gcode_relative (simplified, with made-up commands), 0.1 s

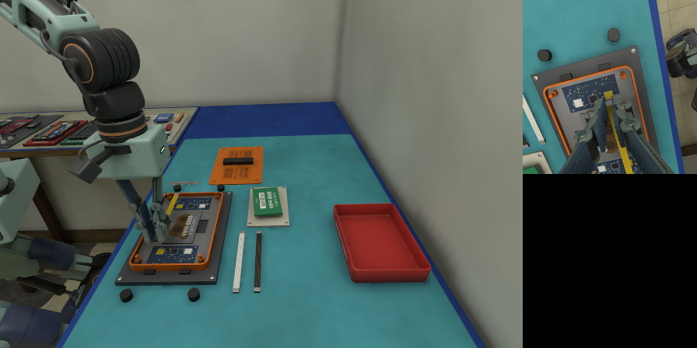R 397 -315 62, 0 -1 -100, -92 40 -1, 9. Base. Camera 435 -749 400, 30 80 -52, 93 -38 -4

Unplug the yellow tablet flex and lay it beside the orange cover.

G91 G1 X1.2 Y1.8 Z-0.2 A0.0 B0.0 C0.0 S0.1
